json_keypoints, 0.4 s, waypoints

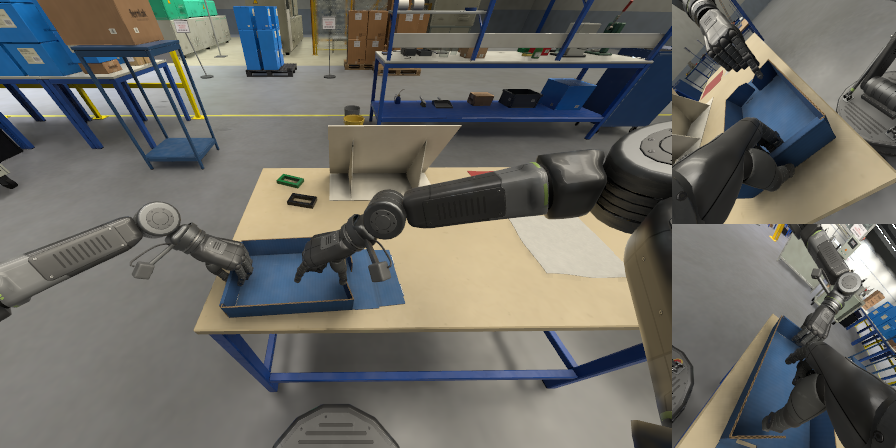R 396 36 93, 1 8 -100, 0 100 8, 59, tips 15 -3 125, 15 99 126, 6 44 74, -10 40 66, -21 39 60. L 433 257 29, 0 0 -100, 0 100 0, 4, tips 15 -37 124, 21 -56 125, 5 -56 125, -12 -55 121, -27 -56 109. Base. Head 0 39. Camera 123 2 533, 72 0 -70, 0 -100 0
{"right": {"points": [395.2, 26.5, 212.3, 396.4, -3.3, 89.6, 396.6, 75.2, 95.8], "thumb": [14.9, -2.5, 125.0], "index": [15.0, 98.8, 125.6], "middle": [6.3, 43.6, 74.4], "ring": [-10.0, 40.0, 66.3], "little": [-21.0, 38.9, 59.8]}, "left": {"points": [433.6, 256.1, 149.0, 433.2, 268.7, 29.0, 433.2, 244.5, 28.9], "thumb": [15.2, -36.7, 123.9], "index": [20.8, -56.1, 124.9], "middle": [4.5, -55.8, 124.8], "ring": [-12.2, -54.7, 121.4], "little": [-27.2, -56.5, 109.2]}, "base": [0.0, 0.0, 0.000], "head": [0.000, 0.682]}

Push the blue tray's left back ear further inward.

{"right": {"points": [364.7, -57.4, 220.8, 365.2, -64.6, 96.2, 366.6, 1.9, 111.0], "thumb": [15.0, 3.7, 123.9], "index": [15.0, 89.2, 123.6], "middle": [6.4, 43.1, 75.2], "ring": [-10.0, 40.1, 66.2], "little": [-21.5, 39.4, 59.2]}, "left": {"points": [423.7, 255.8, 148.6, 423.6, 265.9, 28.6, 422.7, 245.9, 28.6], "thumb": [15.3, -54.9, 116.9], "index": [19.8, -44.4, 120.0], "middle": [4.7, -50.8, 122.6], "ring": [-12.1, -51.5, 119.9], "little": [-27.1, -55.4, 109.2]}, "base": [-0.1, 0.1, 0.000]}
